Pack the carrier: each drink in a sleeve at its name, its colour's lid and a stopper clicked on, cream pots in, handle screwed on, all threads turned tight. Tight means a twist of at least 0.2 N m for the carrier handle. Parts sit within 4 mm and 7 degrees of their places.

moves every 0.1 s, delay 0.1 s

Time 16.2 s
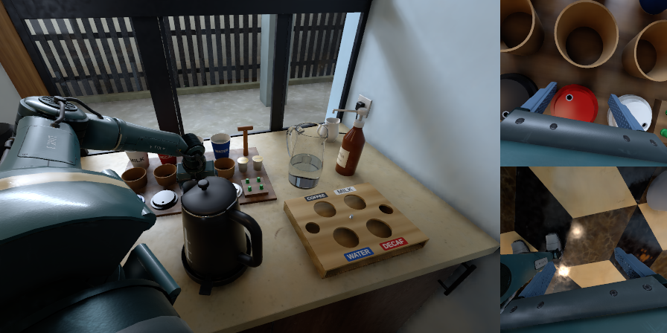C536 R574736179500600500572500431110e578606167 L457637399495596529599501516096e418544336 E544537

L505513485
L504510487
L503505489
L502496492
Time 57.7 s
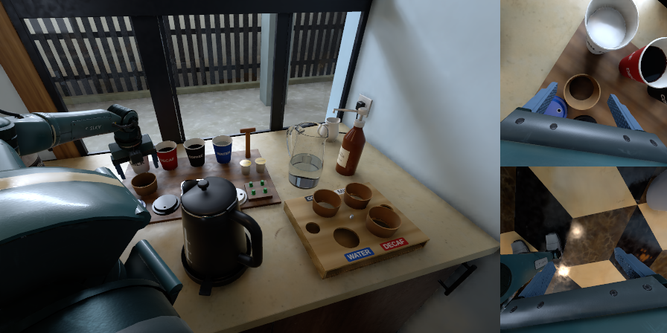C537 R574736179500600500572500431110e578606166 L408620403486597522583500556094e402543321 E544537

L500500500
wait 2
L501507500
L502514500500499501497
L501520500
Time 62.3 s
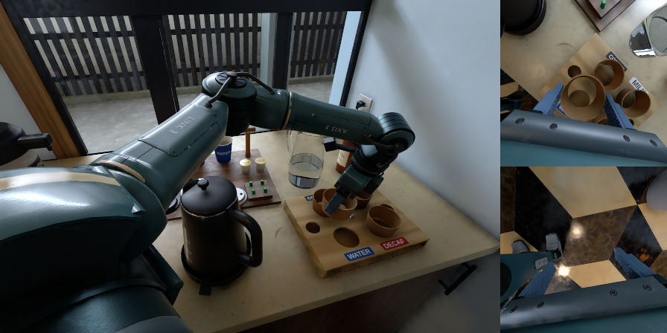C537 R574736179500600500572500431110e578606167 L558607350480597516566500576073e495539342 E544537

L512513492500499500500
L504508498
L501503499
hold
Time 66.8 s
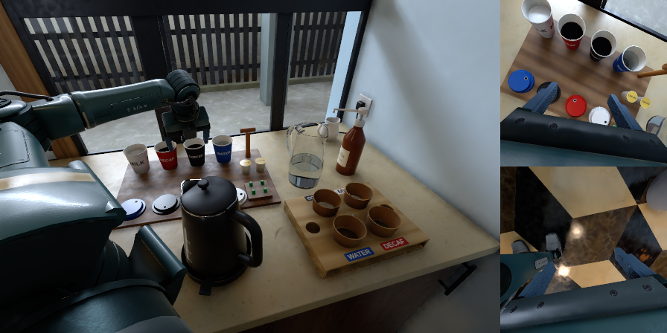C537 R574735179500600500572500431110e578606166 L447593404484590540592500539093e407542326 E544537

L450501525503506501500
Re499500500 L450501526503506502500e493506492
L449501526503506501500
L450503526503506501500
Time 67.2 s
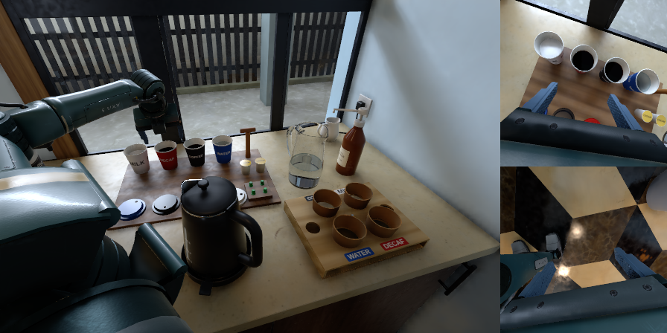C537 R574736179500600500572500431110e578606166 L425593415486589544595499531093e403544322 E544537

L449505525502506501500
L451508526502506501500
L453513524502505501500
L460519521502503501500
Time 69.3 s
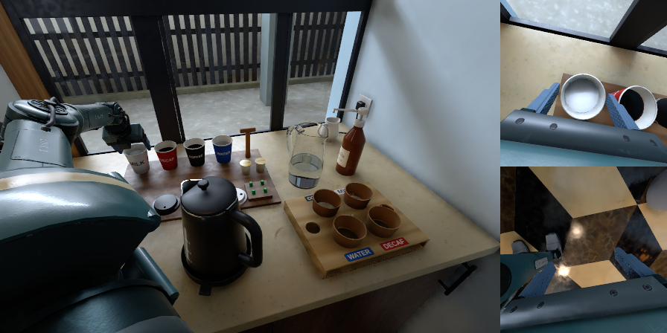C537 R574736179500600500572500431110e578606166 L395616430490587549598500521084e416544334 E544537

L500500500500500500497
L500500500500500500497
L500500500500500500497
hold
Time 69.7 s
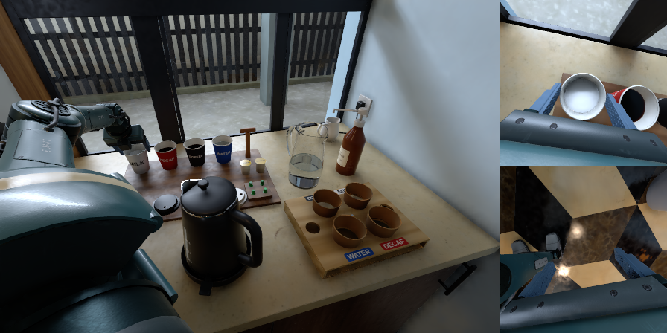C537 R574736179500600500572500431110e578606166 L395616430490586549598500521080e416545334 E544537

L500499500500500500497
L500494500
L501488498500500500497
L506482492500501500500
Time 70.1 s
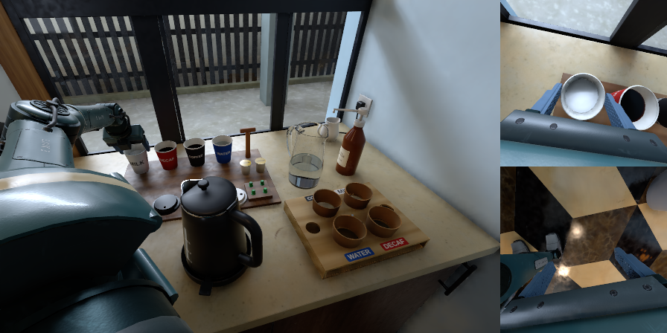C537 R574736179500600500572500431110e578606166 L395615430490587549598500521077e414544332 E544537

L512479484500502500497
L520478477500503500500
L526480473500503500500
L530482472500503500497
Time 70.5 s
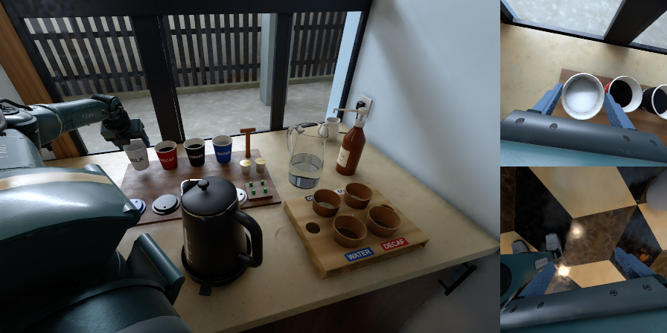C537 R574736179500600500572500431110e578606166 L401606423491587549598500518076e402544320 E544537

L532485472500504500500
L534488473500504500500
L537489474500504500500
L539490477499505500500
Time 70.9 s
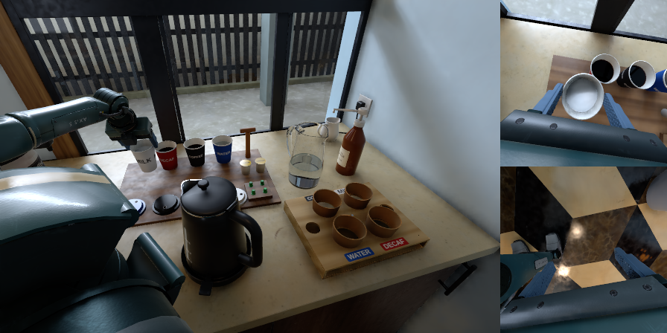C537 R574736179500600500572500431110e578606166 L415600411493586550599500513074e396544312 E544537

L539491479499505500500
L540492480499504499500
L542491481500504499497e501502501
L543491483500504500500
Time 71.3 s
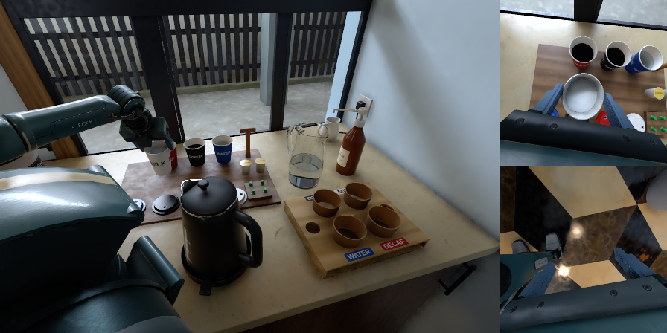C537 R574736179500600500572500431110e578606166 L432596402497587550600500507074e395544311 E544537

L542492484500504500500
L543493485499504500500
L543493486499504500500
L543493487500504500500
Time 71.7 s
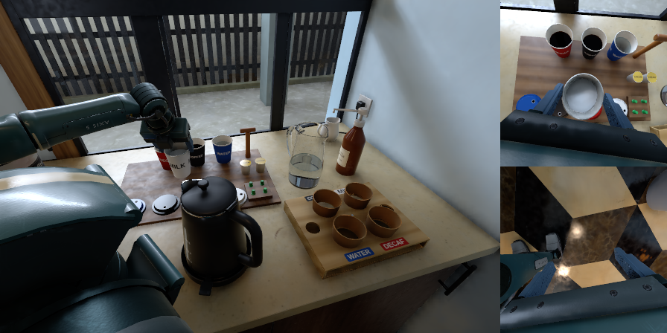C537 R574736179500600500572500431110e578606166 L450593396499587550600500501073e398543316 E544537

L543493488500504500500
L544493488500504500500
L544493488500504500500
L544493489500504499500
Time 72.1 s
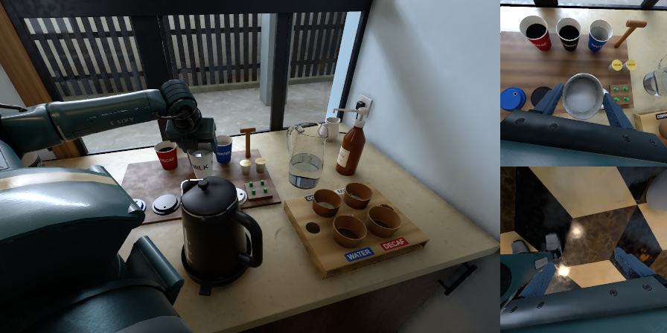C537 R574736179500600500572500431110e578606166 L468590391502587550600501496073e405541324 E544537

L543493490500504499500
L544494490500504500500
L544494490500503500500
L545494491500503500500e531492521
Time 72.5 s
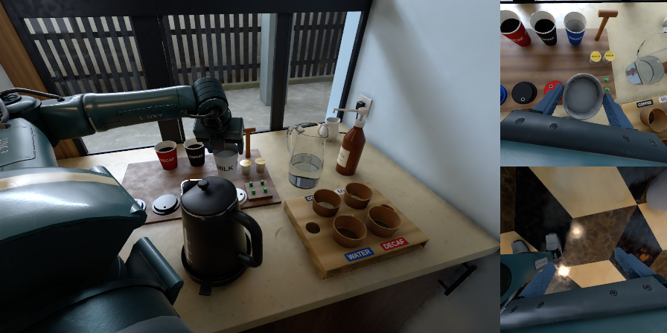C537 R574736179500600500572500431110e578606166 L487588386505587550599500490073e416540333 E544537

L544494491500504500500e533490520
L544494491500504500500
L544495491500504500500
L545495491500504500500
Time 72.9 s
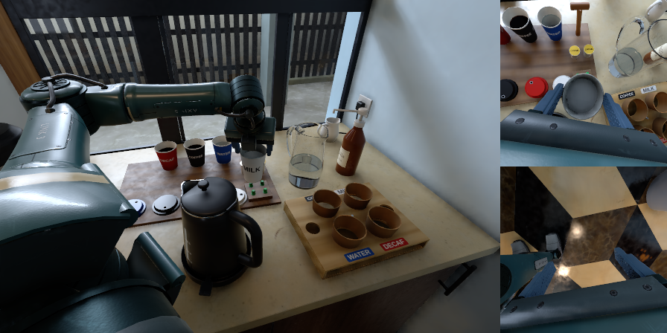C537 R574736179500600500572500431110e578606166 L508586382508587549599500484073e430537342 E544537

L544495492500504500500
L544494492500504499500
L544495492500503499500
L545496491500503500500e540492507
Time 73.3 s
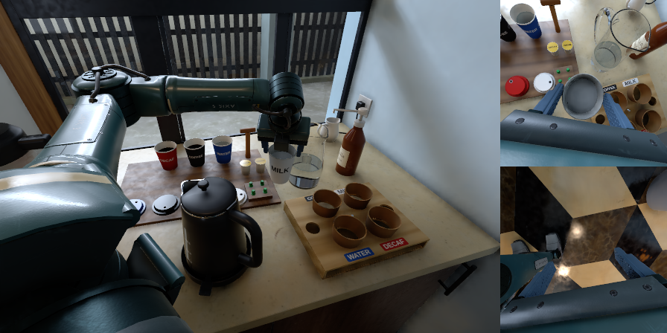C537 R574736179500600500572500431110e578606166 L525584379510587549598500479073e446535347 E544537

L545496492500504500500
L545496492501504500500
L544498492501504500500
L544499492500504500500
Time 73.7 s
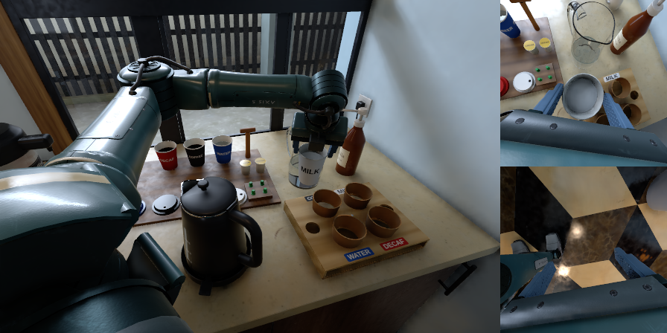C537 R574736179500600500572500431110e578606166 L544583376512587548597500475073e464533348 E544537

L543501493500504500500
L539504493500503499500
L532508494500502499500
L520509496
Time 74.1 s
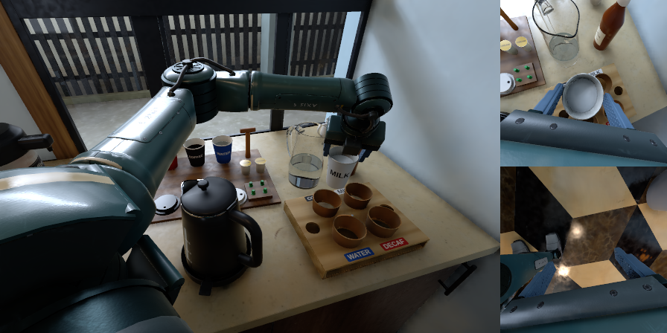C537 R574736179500600500572500431110e578606166 L563585373515587547595500470073e479534347 E544537

L510509498501501500500
L503506500
hold
hold
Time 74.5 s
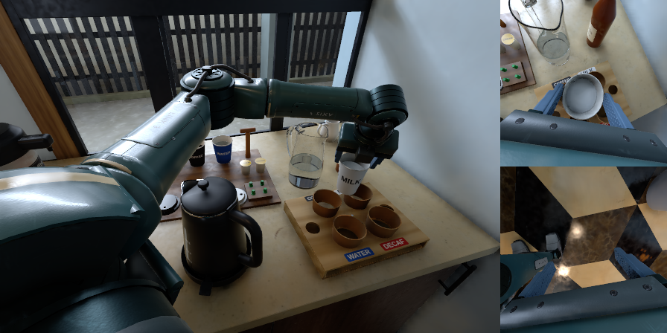C537 R574736179500600500572500431110e578606166 L566588373515587548595500469073e482535346 E544537

hold
hold
L506500503
L512502507
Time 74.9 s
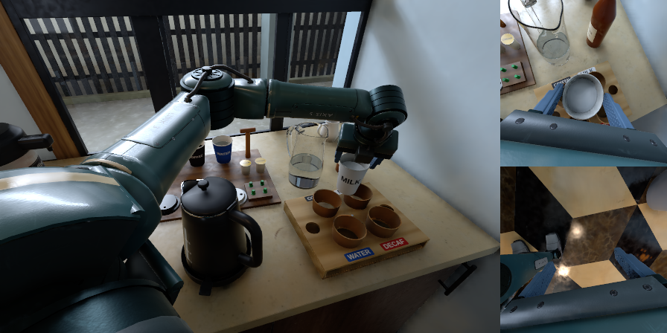C537 R574736179500600500572500431110e578606166 L566588373515587548595500469073e483536346 E544537

L520505510
L524508513
L525512514
L522517513
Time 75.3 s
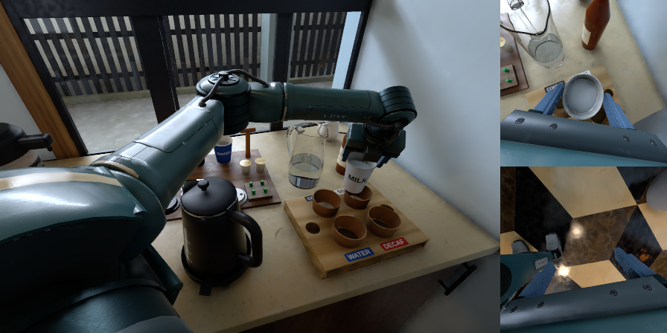C537 R574736179500600500572500431110e578606166 L576592378515587547595500469073e493538343 E544537

L515524509
L507529504
L502532501
L500533500
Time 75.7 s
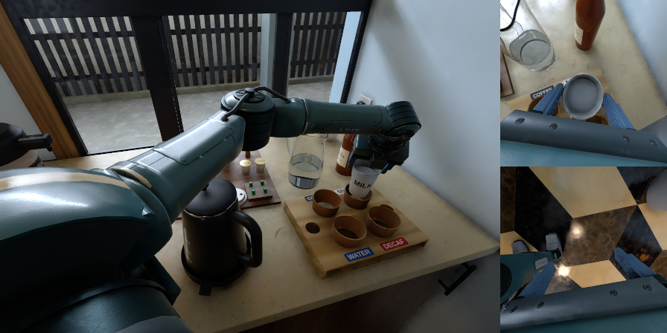C537 R574736179500600500572500431110e578606166 L580601381515587547595500469073e498545340 E544537

L499531500
L499527500
L500520500
L500514499
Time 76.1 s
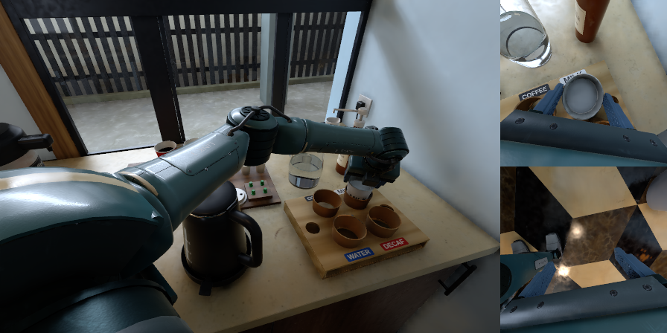C537 R574736179500600500572500431110e578606166 L580614381515587548595500469073e499551338 E544537

L500509499
L500507500499500500516
hold
L500503500500500500500
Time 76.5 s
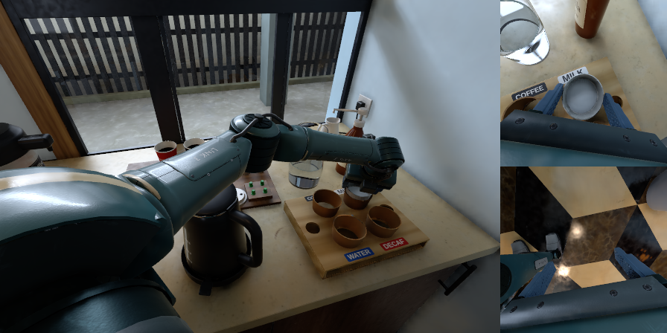C537 R574736179500600500572500431110e578606166 L580618381516587547595500469082e500552338 E544537

hold
hold
hold
L500493500
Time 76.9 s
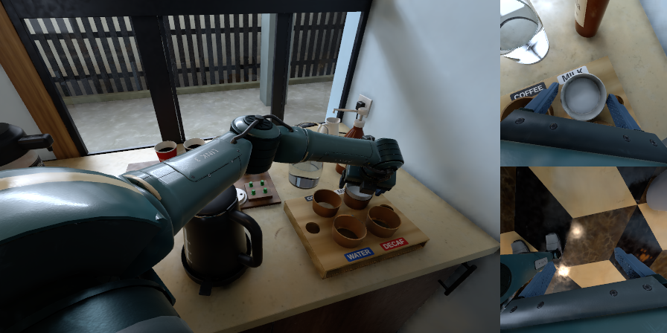C537 R574736179500600500572500431110e578606166 L580618381516587547595500469089e500552338 E544537

L499485500
L495477502
L488475504500499500503e486484509
L474477509500497500500e475482514
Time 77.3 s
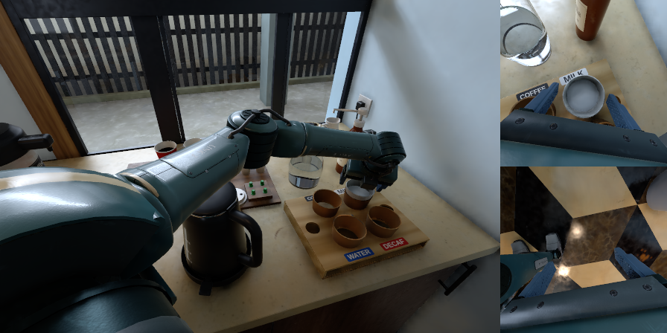C537 R574736179500600500572500431110e577606166 L577610382515587547595500469092e496548340 E544537

L460482513500496500500
L450487517499494500500
L447490518499494500500
L446493519500494500500
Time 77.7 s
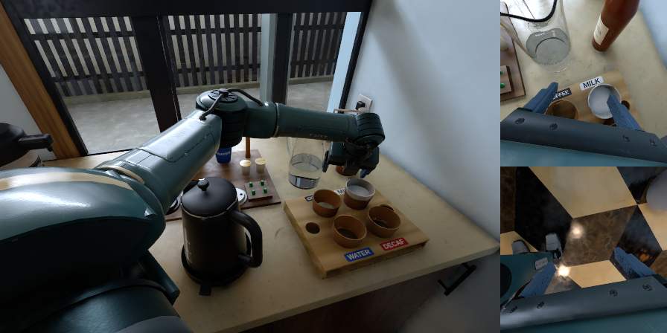C537 R574736179500600500572500431110e578606166 L561604387513587548597499476092e479543347 E544537

L445494520500494501500
L446495521500494501500
L446495522500494500500
L446496522500494500500
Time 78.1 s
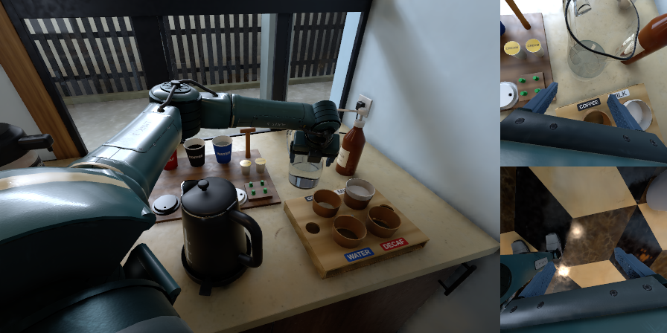C537 R574736179500600500572500431110e578606166 L538602395508587549599500484092e459542349 E544537

L447496522500494500500e462496497
L447497523500494500500e464497496
L447498524500494500500e467497492
L447498525500494500500
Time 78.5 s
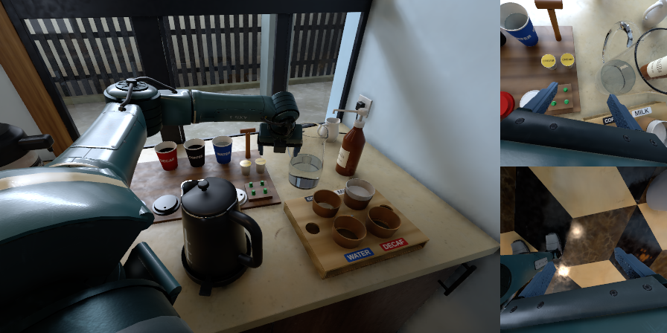C537 R574736179500600500572500431110e578606166 L515600405504587550600500493092e443541347 E544537

L448497526500494500500
L448499526500494501500
L448499527500494501500
L449499527500494500500
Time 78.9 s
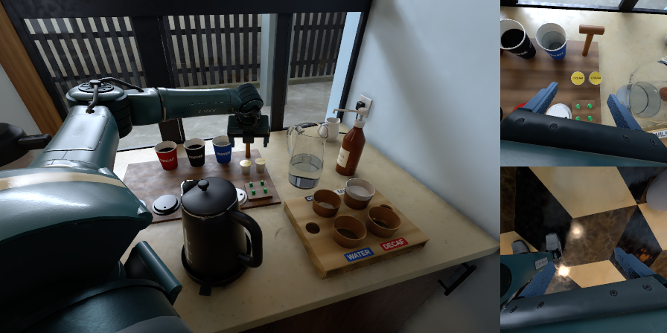C537 R574736179500600500572500431110e578606166 L493599416499587550600500501092e433541343 E544537

L449499527500494500500
L449500528500494500500
L449502528500494500500
L449503528501494500500
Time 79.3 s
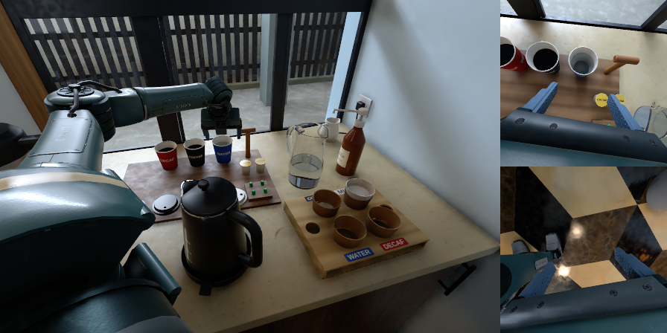C537 R574736179500600500572500431110e578606166 L468599429495587549599500511092e428542341 E544537

L450505527501494500500
L455508525500494500500
L463512521500495500500
L477514513501497501500
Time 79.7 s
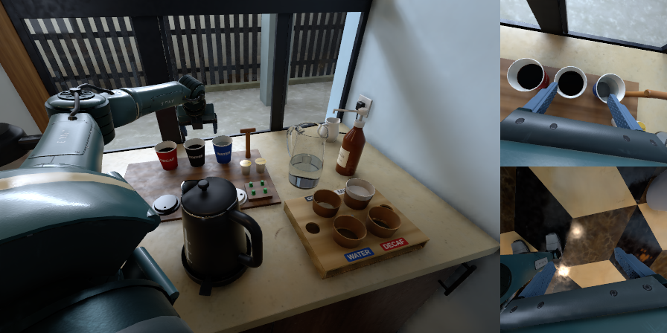C537 R574736179500600500572500431110e578606166 L450602439491587548598500519092e430544342 E544537

L489513507
L497508503
hold
hold
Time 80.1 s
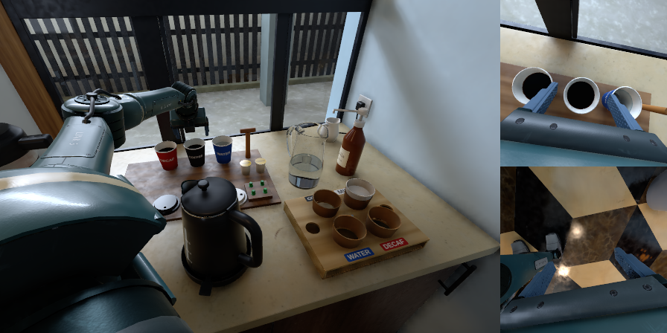C537 R574736179500600500572500431110e578606166 L446607441490587549598500520092e432545343 E544537

hold
hold
L500506500
L500513501500499500497
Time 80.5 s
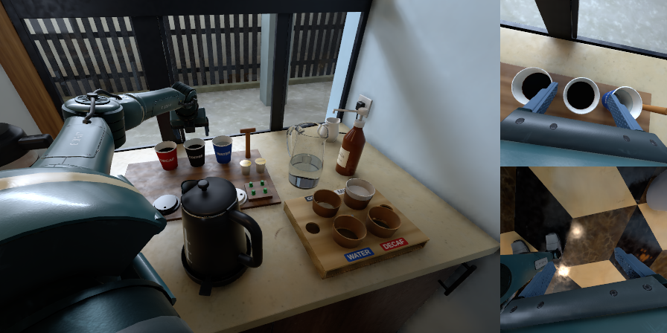C537 R574736179500600500572500431110e578606166 L446607441490586549598500520092e432546343 E544537

L500519501e507504502
L500520500e506505502
L501516500500500499497e506504503
L500512500e505504502
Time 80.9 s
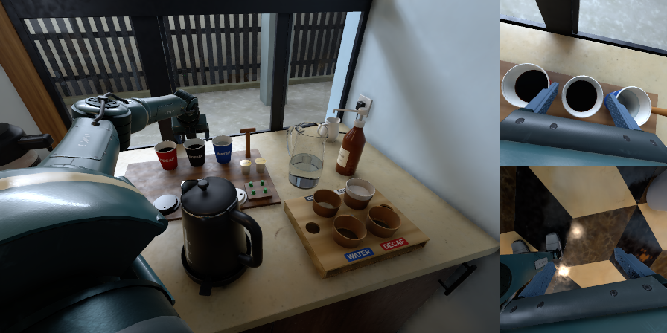C537 R574736179500600500572500431110e578606166 L446615441489587549598500521086e435547344 E544537

L500506500500500500497e503503502
hold
L500500500500500500497
hold
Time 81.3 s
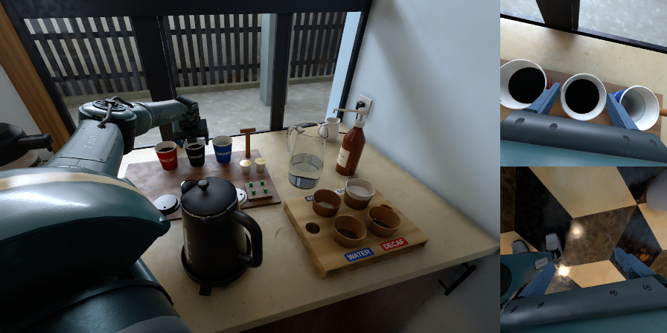C537 R574736179500600500572500431110e578606166 L446617441490587549598500521081e436548344 E544537

L500500500500500500497
hold
L500499500500500500497
L500494500
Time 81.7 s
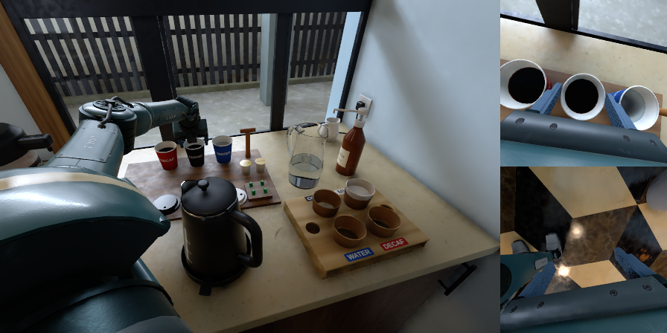C537 R574736179500600500572500431110e578606166 L446617441490587549598500521078e436548344 E544537

L500487500500500500497
L500477500
L500469499
L501463498500499500497
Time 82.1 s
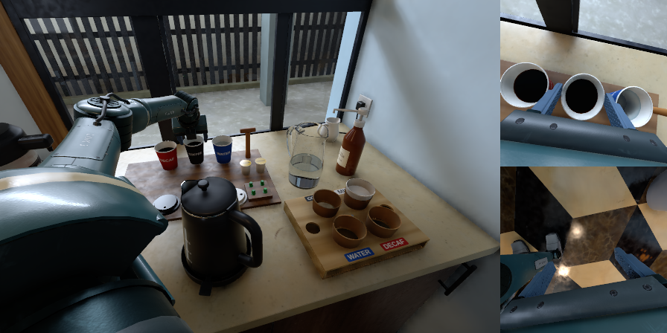C537 R574736179500600500572500431110e578606166 L446608441489587549598500521076e433545343 E544537

L504461497500498500500
L512464492500497500500
L521468486500496500500
L528474481500496500497
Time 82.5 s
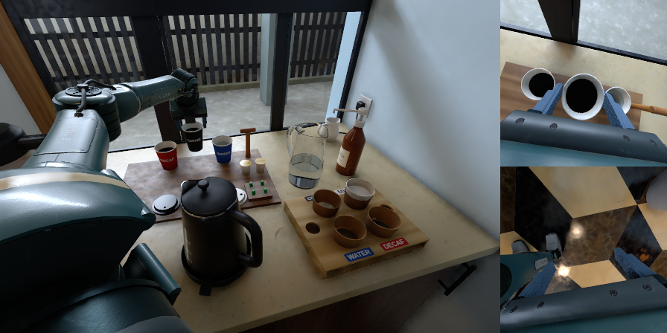C537 R574736179500600500572500431110e578606166 L449595439488587548597500524075e430540342 E544537

L531480478500496500500
L534486476500496500500
L536489476500495500500
L537491476500495499500
